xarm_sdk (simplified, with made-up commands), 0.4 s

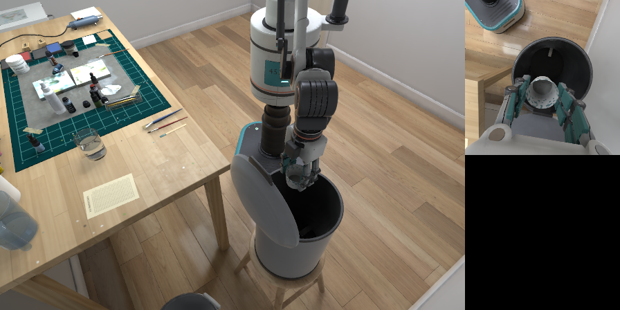R 705 102 129, -1 -1 -100, 71 71 -1, 59. Camera 1162 54 729, -62 -17 -76, -21 98 -5
arm.set_servo_cartesian([705.4, 102.5, 129.2, -179.4, 0.2, 135.0])
arm.set_gripper_position(416)

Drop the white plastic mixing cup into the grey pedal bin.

arm.set_servo_cartesian([718.6, 129.9, 61.1, -179.8, 0.1, 135.0])
arm.set_gripper_position(410)
